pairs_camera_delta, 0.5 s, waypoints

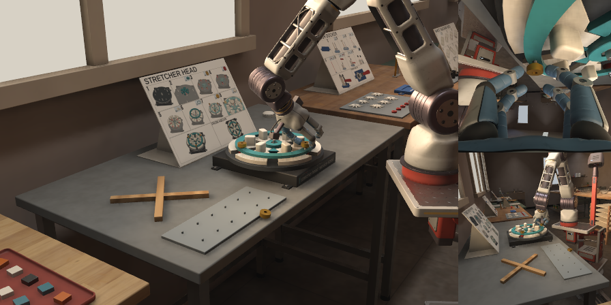R 231 -43 1519, 53 53 66, -65 -24 72, 33, tips 18 -24 146, 18 25 147, -18 22 146, -18 -22 146. Base. Camera 584, -2 -94 -34

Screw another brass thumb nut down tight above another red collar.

position x=-7 y=-15 z=+4 rotation rx=-18.9 ry=-45.8 rz=-6.7 grip=-1 thumb thumb_x=+0 thumb_y=+0 thumb_z=+0 index index_x=+0 index_y=+0 index_z=+0 middle middle_x=+0 middle_y=+1 middle_z=+0 ring ring_x=+0 ring_y=-1 ring_z=+0 | base forward=+0 left=+0 turn_left=+0.0
